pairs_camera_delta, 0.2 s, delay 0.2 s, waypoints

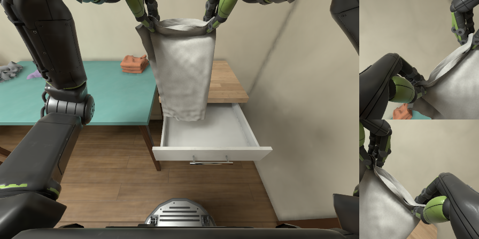R 72 -240 301, -24 14 96, -33 -94 6, 0, tips 15 38 125, 20 50 125, 4 48 126, -12 47 122, -28 49 109. L -67 -245 307, 25 15 96, -34 94 -6, 0, tips 14 -39 125, 22 -52 126, 4 -51 126, -13 -47 122, -27 -49 109. Base. Head 0 48. Camera 1253, 0 -67 -74

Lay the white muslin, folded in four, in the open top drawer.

R: position x=-1 y=+0 z=+0 rotation rx=+0.6 ry=-0.1 rz=+0.1 thumb thumb_x=+2 thumb_y=+20 thumb_z=-7 index index_x=-1 index_y=-12 index_z=-5 middle middle_x=+0 middle_y=-6 middle_z=-3 ring ring_x=+0 ring_y=+0 ring_z=+0 little little_x=+0 little_y=+0 little_z=+0 | L: position x=-2 y=+0 z=+0 rotation rx=+0.3 ry=+0.2 rz=-0.2 thumb thumb_x=+2 thumb_y=-22 thumb_z=-8 index index_x=-2 index_y=+14 index_z=-6 middle middle_x=+0 middle_y=+6 middle_z=-3 ring ring_x=+0 ring_y=-1 ring_z=+0 little little_x=+0 little_y=+0 little_z=+0 | base forward=-1 left=-50 turn_left=-0.2
